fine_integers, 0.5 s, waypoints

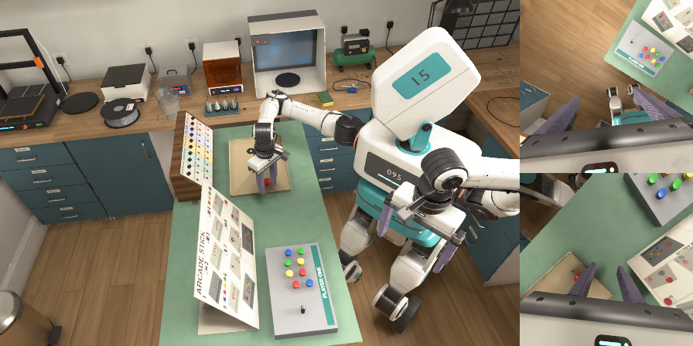R 335 -374 967, 1 1 -100, 100 3 1, 52. L 404 176 1224, 0 0 -100, 0 -100 0, 128. Base. Camera 924 288 1951, -45 -53 -72, -71 70 -7
33517,-37403,96723,21900,22507,142,5169,40401,17602,122369,31387,19,-6,12800,0,0,0

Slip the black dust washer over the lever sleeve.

22998,-54548,96723,23613,20767,-24,5169,40408,17604,122367,31402,19,7,12800,-6,0,-1
